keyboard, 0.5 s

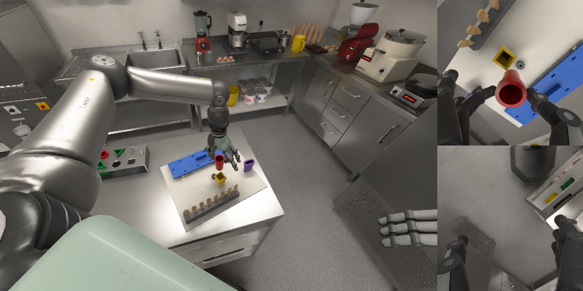R 413 386 81, 0 100 0, -90 0 43, 126, tips 0 -75 145, 23 74 147, 0 74 147, -23 74 147. L 4 590 467, 3 100 -2, -92 3 39, 41, tips 0 31 144, 23 -83 143, 0 -27 146, -23 -78 145. Base. Head 25 47. Camera 753, 0 74 68, 100 0 0

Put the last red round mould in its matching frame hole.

L> a142 f1 w12 q2 x14 index 0 2 1
